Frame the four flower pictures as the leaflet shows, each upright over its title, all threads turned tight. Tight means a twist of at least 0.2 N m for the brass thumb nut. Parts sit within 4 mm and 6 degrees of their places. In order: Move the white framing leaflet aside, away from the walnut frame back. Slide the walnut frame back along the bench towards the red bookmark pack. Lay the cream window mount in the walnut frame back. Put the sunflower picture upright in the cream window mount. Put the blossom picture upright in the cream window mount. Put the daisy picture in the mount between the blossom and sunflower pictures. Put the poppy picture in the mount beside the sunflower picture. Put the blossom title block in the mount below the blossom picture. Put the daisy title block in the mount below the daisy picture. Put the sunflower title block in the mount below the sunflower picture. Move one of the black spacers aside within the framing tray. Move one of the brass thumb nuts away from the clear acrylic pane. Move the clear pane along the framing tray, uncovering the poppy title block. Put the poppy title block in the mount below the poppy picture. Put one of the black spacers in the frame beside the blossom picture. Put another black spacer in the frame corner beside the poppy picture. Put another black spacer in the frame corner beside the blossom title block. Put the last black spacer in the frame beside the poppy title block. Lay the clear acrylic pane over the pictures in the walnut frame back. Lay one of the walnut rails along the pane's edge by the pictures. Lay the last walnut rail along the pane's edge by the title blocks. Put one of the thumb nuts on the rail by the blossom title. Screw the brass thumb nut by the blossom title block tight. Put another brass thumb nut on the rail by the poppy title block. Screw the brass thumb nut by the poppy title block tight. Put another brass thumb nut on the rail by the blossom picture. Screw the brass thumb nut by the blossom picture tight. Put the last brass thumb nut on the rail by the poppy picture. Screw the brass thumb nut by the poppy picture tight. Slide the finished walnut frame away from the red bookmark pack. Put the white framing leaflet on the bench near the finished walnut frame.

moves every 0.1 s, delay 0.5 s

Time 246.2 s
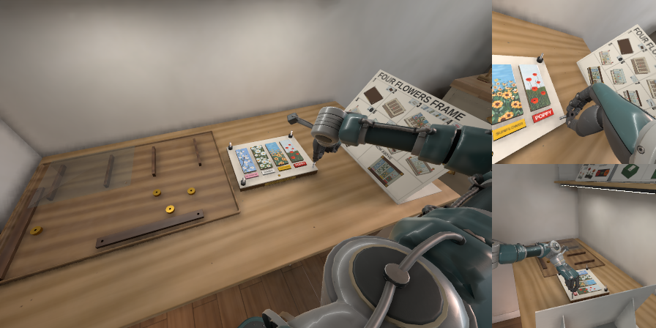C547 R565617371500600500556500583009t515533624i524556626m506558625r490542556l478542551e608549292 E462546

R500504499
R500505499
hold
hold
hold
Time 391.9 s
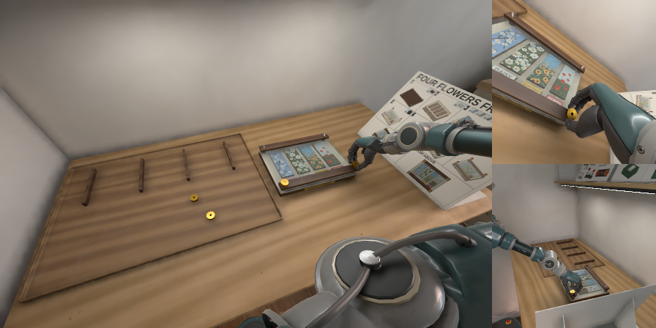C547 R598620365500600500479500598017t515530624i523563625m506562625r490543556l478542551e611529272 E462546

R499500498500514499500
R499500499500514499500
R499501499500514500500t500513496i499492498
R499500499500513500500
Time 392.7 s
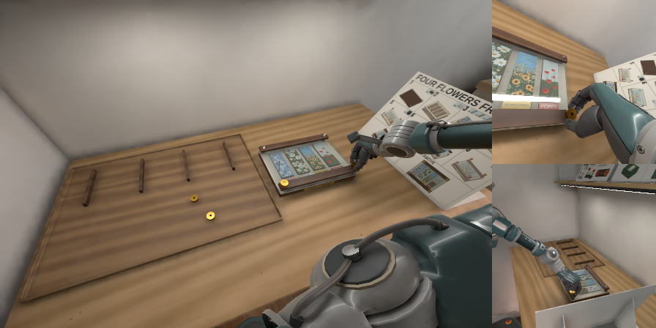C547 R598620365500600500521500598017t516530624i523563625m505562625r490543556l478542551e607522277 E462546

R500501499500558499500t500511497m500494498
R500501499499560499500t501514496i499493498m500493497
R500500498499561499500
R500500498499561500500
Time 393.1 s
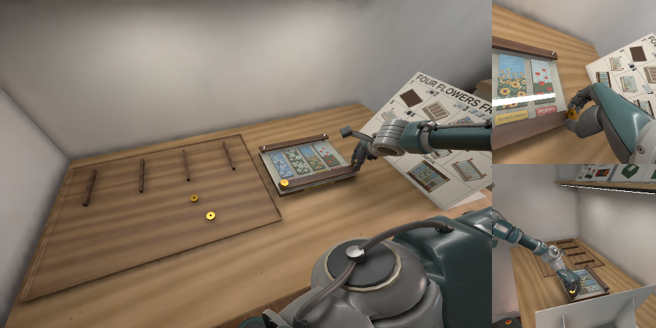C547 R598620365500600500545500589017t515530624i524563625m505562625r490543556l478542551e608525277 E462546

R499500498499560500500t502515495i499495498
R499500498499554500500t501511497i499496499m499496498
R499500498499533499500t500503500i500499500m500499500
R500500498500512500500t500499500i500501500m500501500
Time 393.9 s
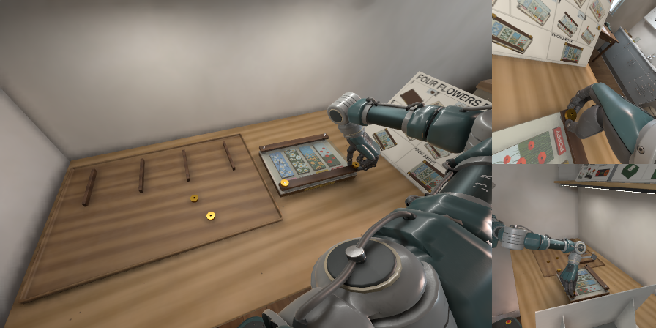C547 R598620364500600500589500454018t514529624i524562625m507561625r490543556l478542551e601547303 E462546

Rr500497503l501498503
Rt501498500i500504500r500497504l501498506
Rt501501500r500499506l500500504
Rl500500502
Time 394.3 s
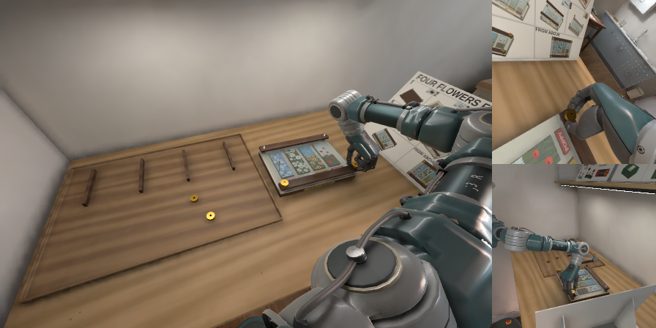C547 R598621364500600500578500438022t514526625i524563625m507563625r490543556l478542551e600549304 E462546

Rr500500502l500500502
Rr500500502
Rr500500502
Rr500500502l501500501
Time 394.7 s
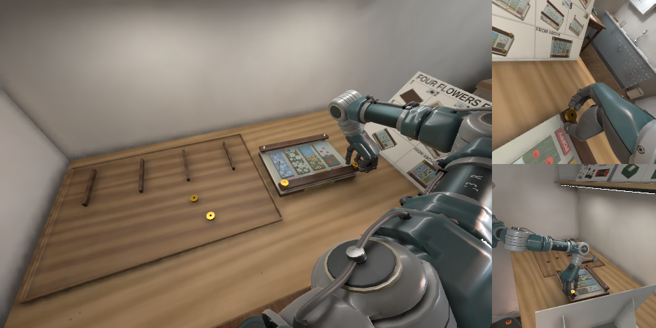C547 R598621364500600500578500438032t514522625i524569625m507569625r490540559l478540554e600549304 E462546

hold
hold
Rl500499501
R500499499
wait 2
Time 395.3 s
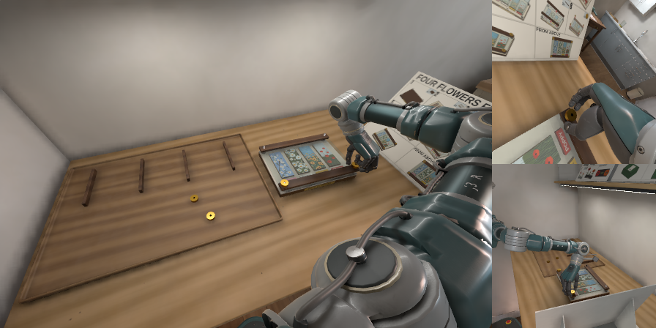C547 R598621364500600500579500438031t515524625i524570625m507570625r490540565l478540558e600549304 E462546

R499499499500496500500
R500499500500477500500
R500498499500457500500
R500497498500447500500
R500498499500446500500e512470471
R500499500500446501500
R500500500501445501500
R500499499501445501500
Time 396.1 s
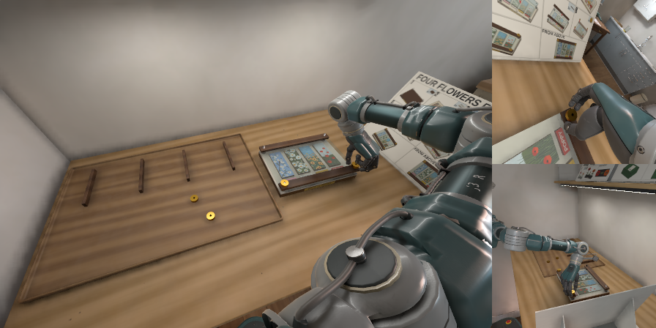C547 R598621365500600500586500449031t515524625i524570625m507570625r490540566l478539560e601547303 E462546

R500499499501446501500
R500499500501448501500
R500500499500451501500
R500499499500463501500e492482500
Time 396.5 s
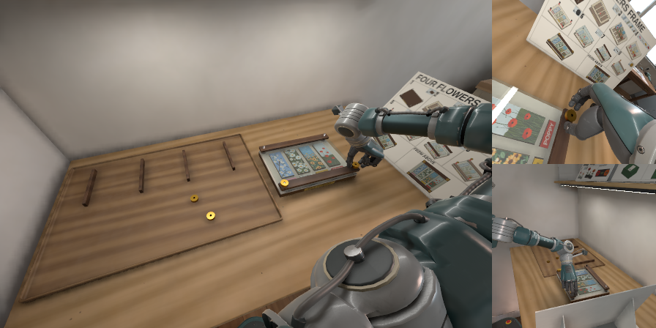C547 R598620365500600499599500516031t515524625i524570625m507570625r490540566l478539560e606535291 E462546

R500498501501478501500
R500498501502487501500
R500499500501489500500e493493509
R500499499500489500500
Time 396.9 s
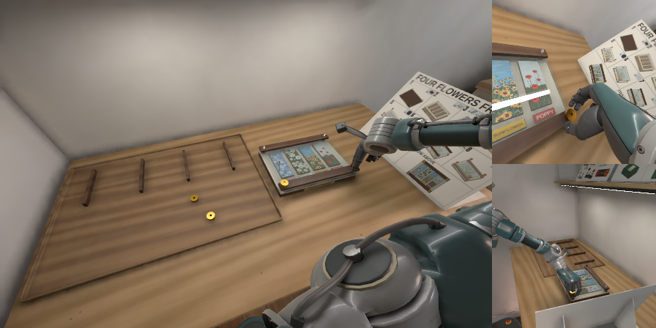C547 R598620366500600500556500583031t515524625i524570625m507570625r490540566l478539560e607523280 E462546

R501499500501490500500
R499500500501489500500
R497501499500488500500
R497500499500488500500e515529487
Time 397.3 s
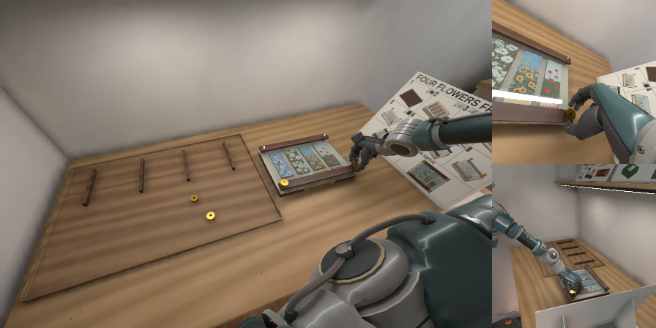C547 R598620366500600500510500599031t515524625i524570625m507570625r490540566l478539560e603516280 E462546

R497500500500489500500
R497499500500493500500
hold
hold
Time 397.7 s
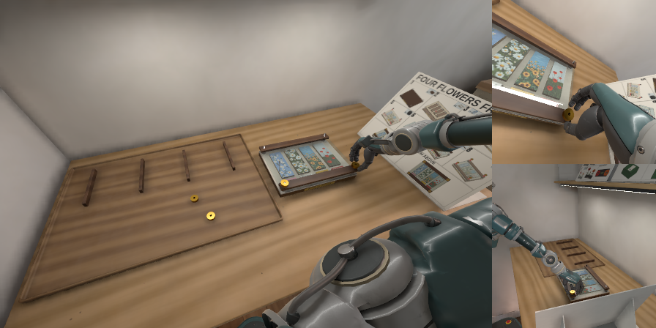C547 R600620366500600500497500600031t515524625i524570625m507570625r490540566l478539560e607520277 E462546

hold
hold
hold
R499500500
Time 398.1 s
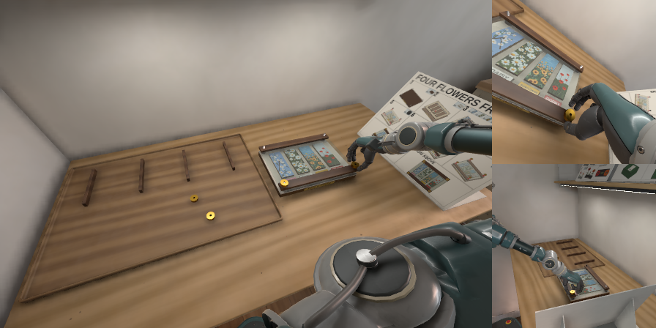C547 R598620366500600500480500598031t515524625i524570625m507570625r490540566l478539560e611529272 E462546

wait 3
R498500499500488499500e507521495
R497500498500475499500
R497499499500469501500
R497499499500465501500
R497499499500457500500
R498499499500449499500
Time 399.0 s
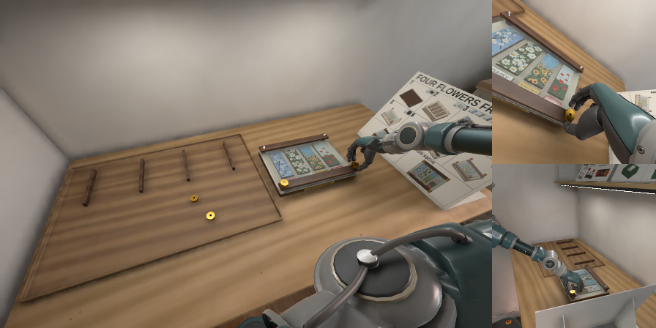C547 R599620366500600500480500598031t515524625i524570625m507570625r490540566l478539560e611530272 E462546

R498499500500446500500
R498499500500445500500
R499499499500445499500
R499499499499445499500
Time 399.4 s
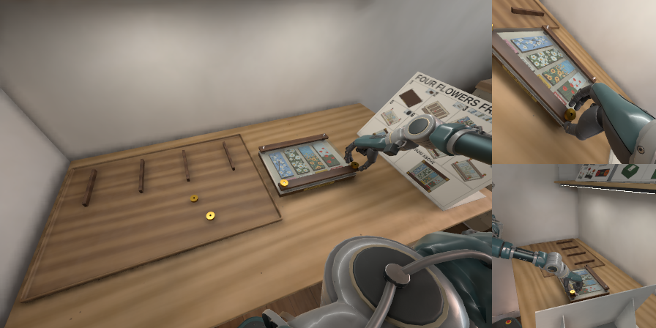C547 R598620366500600500447500585031t515524625i524570625m507570625r490540566l478539560e615546270 E462546

R499500498499445499500
R499500498499444499500
R500500498499444499500
R500500498499453499500
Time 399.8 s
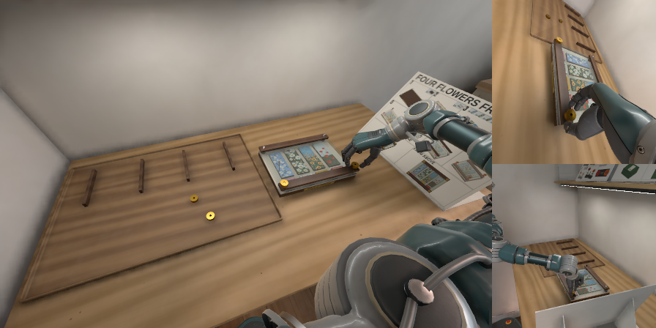C547 R597620365500600501401499517031t515524625i524570625m507570625r490540566l478539560e610555286 E462546

R500500497499474498500
R500500497
hold
hold
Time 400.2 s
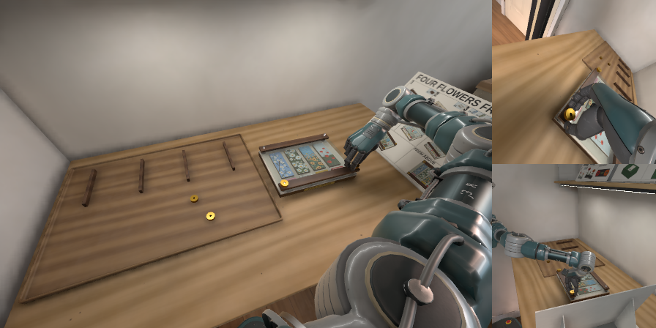C547 R597620365499600501420500440031t515524625i524570625m507570625r490540566l478539560e599555305 E462546

hold
hold
hold
R500499497
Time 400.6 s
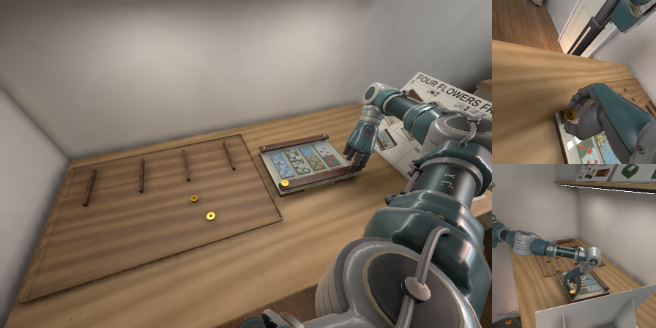C547 R597620365500600500453500412031t515524625i524570625m507570625r490540566l478539560e595555310 E462546

hold
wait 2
R499500498
R499500497t500504500i500498500m500498500
Rt500506500i500495500m500495500
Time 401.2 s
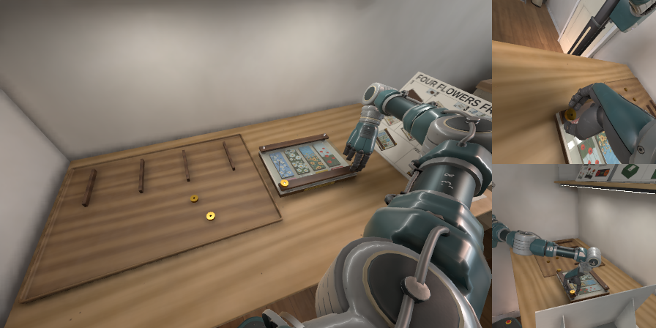C547 R598620365500600500453500412031t515524625i524570625m507570625r490540566l478539560e595556311 E462546

Rt500506500
R499499498t500501500i500495500m500495500
Ri500495500m500495500
Rt500503499i499500500m499500500
Rt500509498i499499499m499499499r500500499l501500499
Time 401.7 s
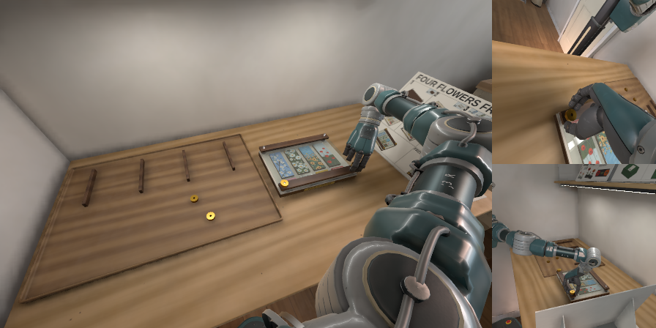C547 R598621364500600500453500412028t515526625i524569625m507568625r490540566l478539560e595556310 E462546

Rt501511498m500498499r500500497l501500497
R499499498500504500500t501510498i500497499
R499499497500525500500t501511497i500496499m500497499r500500497l501500497
R499499497500547500500t501512497m500496498r500500497
R500499497501558500500t502514496i499496499l501501498
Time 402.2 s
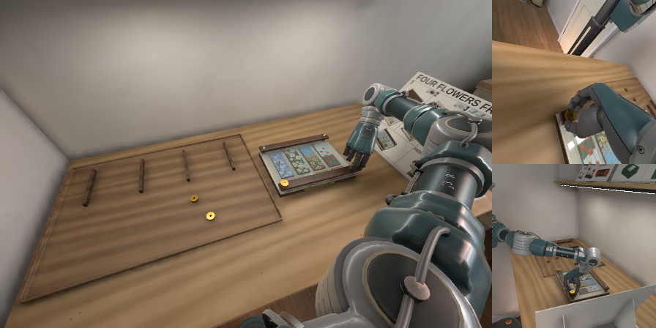C547 R598621364500600500453500412021t515527625i524563625m507563625r490540566l478539560e595555310 E462546

R499499497501560500500t503515496i499495499r500500497l500500498
R499499498500561501500m499496499l500500498
R499499498500561501500r500501497l500500498e526496448
R499499498501561501500m500495498l500501498
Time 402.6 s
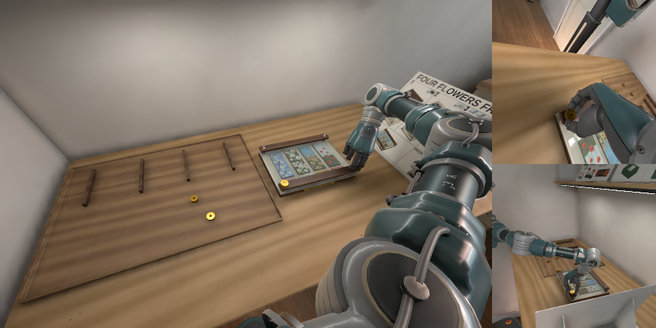C547 R598621364501600500440500420019t515529625i524563625m506562625r490540563l479539556e596555309 E462546

R499500498501560501500t504514496i499494498
R499500498501555500500
R499500499501549500500r500501499l500501499
R499500499501541500500
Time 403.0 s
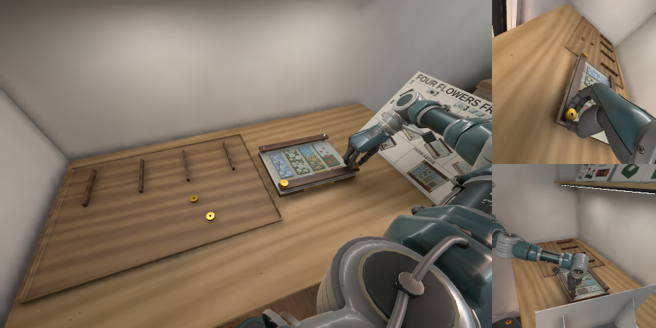C547 R598621365501600500402501482018t513530624i524563625m507562624r490540560l479539554e607553293 E462546

R498500499500529500500
R498500499500519500500t504514496r499501499l500501500
R499500499501515500500
R499500499501514500500e493482508
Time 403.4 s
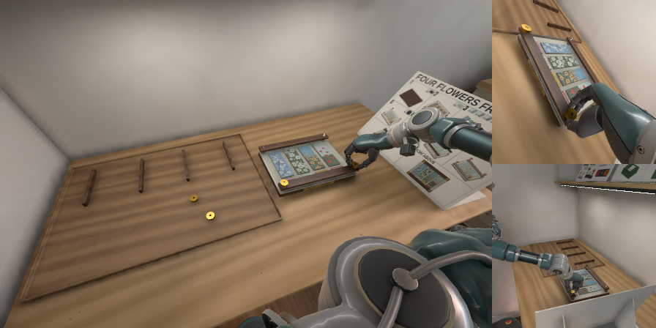C547 R598620365501600499429501570017t514530624i524563625m506563625r490541557l479540552e614547273 E462546

R499500499500514500500
R499500499500513500500e490481514
R499500499500513500500e487479516
R500499499500514500500e481474523
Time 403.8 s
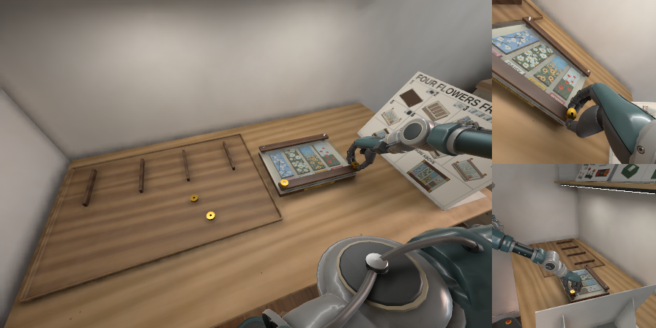C547 R598620365500600500467501595017t514531624i524564625m507563624r490542556l478541551e612533271 E462546

R499500499499514500500e480477523
R498501499499512500500e489490514
R497500499500511500500e503505499
R498500499501512500500e509512493
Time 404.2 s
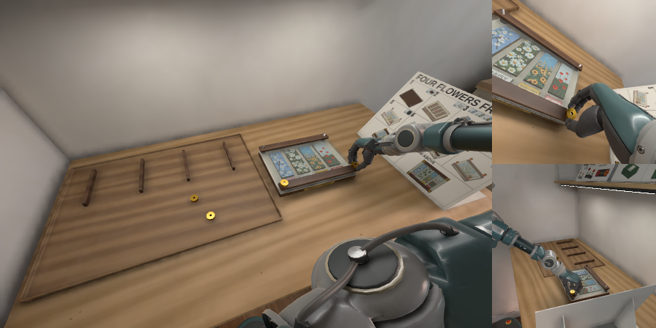C547 R598620365500600500487500599017t515531624i524564625m507563624r490542556l478542551e608523275 E462546

R498500499501512500500
R498500499500511500500
R498500499499511500500
R499500500500511500500
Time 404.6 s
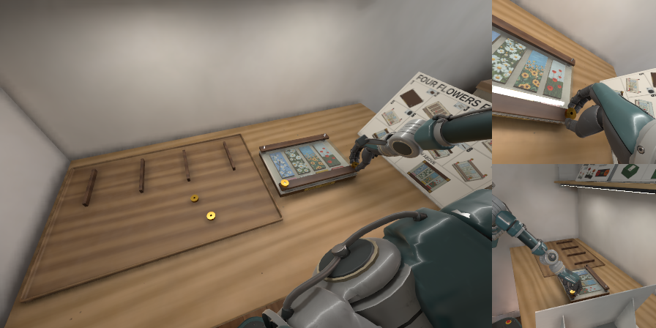C547 R599620365500600499504501600017t516531624i524564625m507562624r490542556l478542551e602514282 E462546

R499500500500511500500
R499500500500511500500
R499500500500512499500
R499500500500525499500e500508511
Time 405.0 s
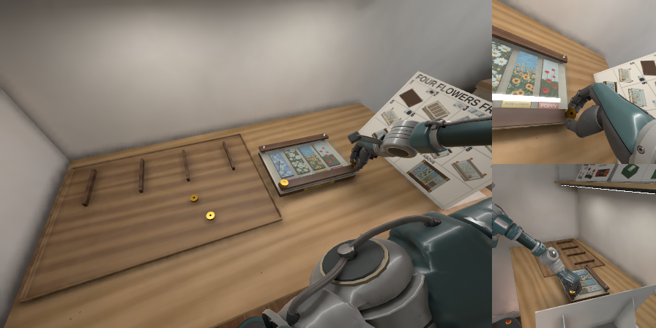C547 R598620365500600500522500597017t516531624i524564625m507562624r490542556l478542551e605519279 E462546

R499501500499544500500
R499501500499556500500
R500500500500560499500
R500500500500561499500
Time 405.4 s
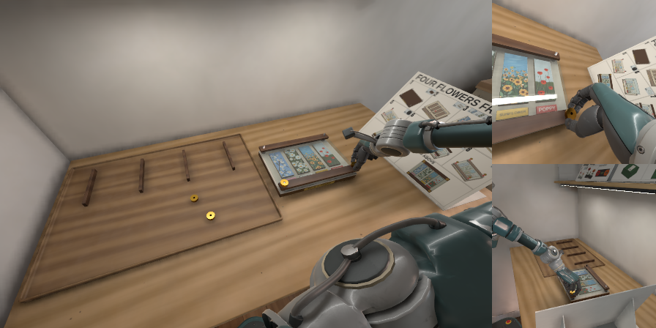C547 R598620365499600500538500592017t516531624i524564625m507562624r490542556l478542551e606521278 E462546

R500500500499561499500
R500500500499561499500
R500500499499560499500t502513496m499497499r500501500
R500500499499543500500t501506499i500498500m500498500
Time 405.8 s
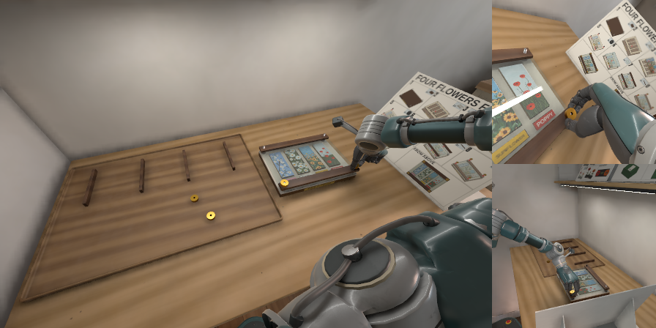C547 R598621365499600500582501558017t516530624i524564625m506562624r490542556l478542551e606527286 E462546

R500500498499519500500t501500500i500501500m501500500r500499500
Rt501499500i500501500m501501500r500499500
Rt501498500i500502500m500502500
Rt501498500i500502500m500503500
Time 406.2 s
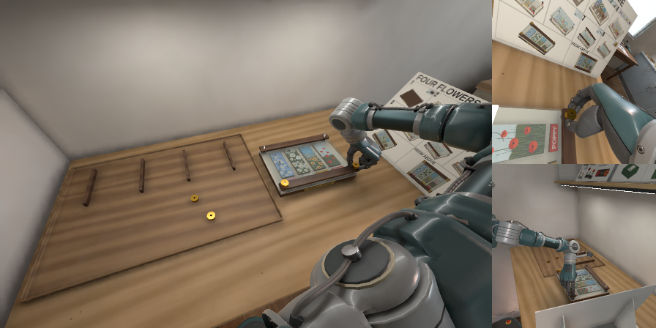C547 R598621365500600501596500472017t515530624i524563625m506562624r490542556l478542551e603542300 E462546

Rt501497500i500504500m500504500
Rt501496500m500504500r500500503l501498502
Ri500503500m500504500r500499504l500499503
Rt500499499r500499507l501498505
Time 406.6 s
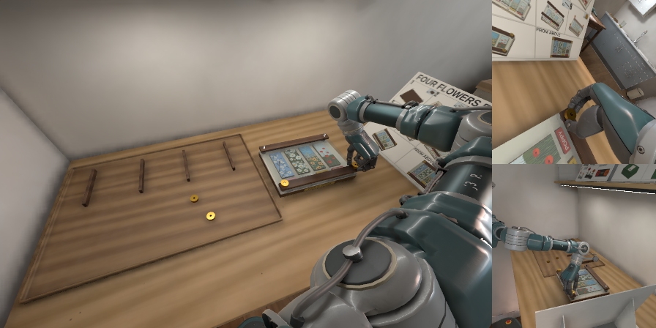C547 R598621364500600500579500438020t514528625i524564625m507563625r490542556l478542551e600549304 E462546

hold
Rt500501500r500500504l500500502
Rl500500502
Rr500500502
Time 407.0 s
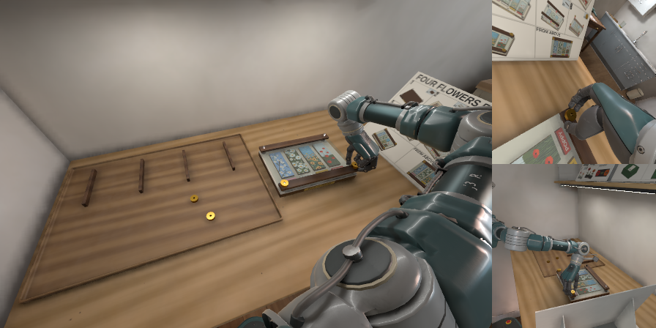C547 R598621364500600500579500438027t515525625i524567625m507566625r490542556l478542551e600549305 E462546

hold
Rl501500501
R501499499501483500500
R502498500501458500500l500500501
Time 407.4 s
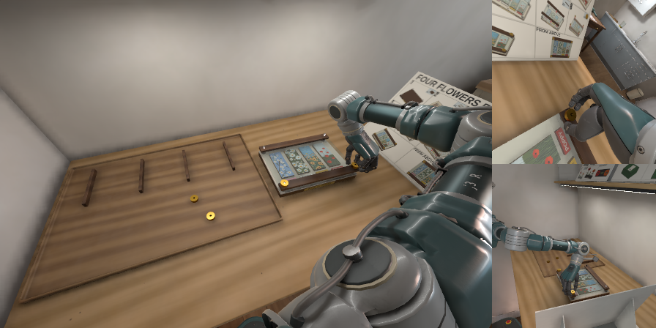C547 R598621364500600500579500438031t515523624i524569625m507570625r490540564l479539557e600549305 E462546

R501498499500444500500
R500499498500441500500
R499499499500440501500e510466467
R499499499500440501500
R499499499500440501500
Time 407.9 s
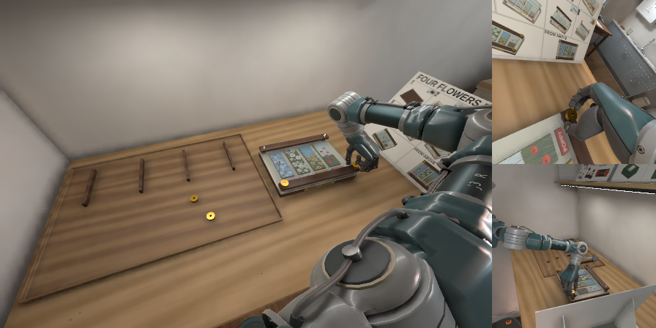C547 R598621364500600500588500453030t516524624i524569625m507570625r490540566l479539559e601547303 E462546

R499500498500440501500
R499499498501453501500
R500498499502472501500
R500499500501484501500
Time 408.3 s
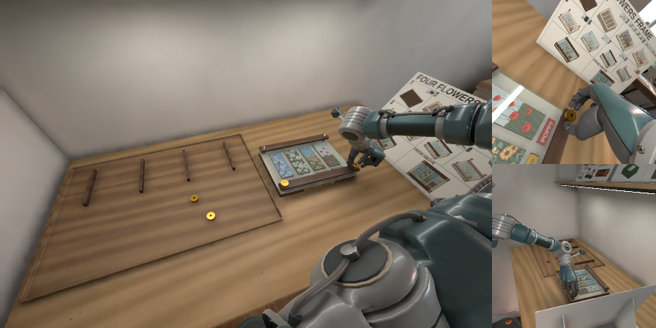C547 R598621365500600500592500538030t516524624i524569625m507570625r490540566l478539559e605532291 E462546

R500500500500487500500
R500500499500487500500
R499499499500487500500
R499499499500487501500
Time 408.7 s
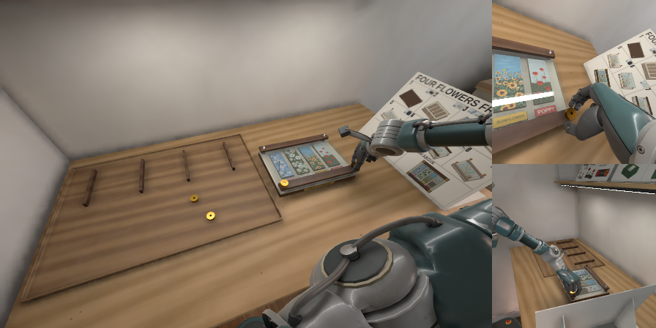C547 R598621365500600500541500591030t516524624i524569625m507570625r490540566l478539559e606521280 E462546

R499500499501488501500
R500499500501488500500
R501499499501486500500
R500499499500483500500
